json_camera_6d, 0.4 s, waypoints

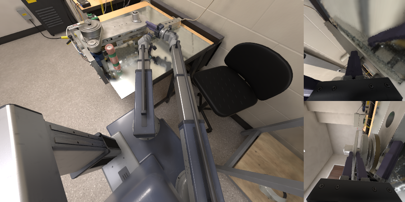R -34 -578 758, -78 -60 19, -8 40 91, 10. L -4 -557 868, 22 -65 72, -56 52 64, 0. Camera 1283, 0 -45 -89
{"right": {"position": [-0.034, -0.578, 0.758], "rotation": [0.624, -0.694, 0.359, -0.081, 0.400, 0.913], "gripper": 0.010}, "left": {"position": [-0.004, -0.557, 0.868], "rotation": [0.800, 0.548, 0.245, -0.557, 0.524, 0.645], "gripper": 0.000}}

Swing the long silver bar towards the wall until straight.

{"right": {"position": [-0.034, -0.576, 0.756], "rotation": [0.626, -0.697, 0.350, -0.079, 0.390, 0.918], "gripper": 0.000}, "left": {"position": [-0.005, -0.560, 0.870], "rotation": [0.799, 0.548, 0.247, -0.558, 0.525, 0.643], "gripper": 0.000}}
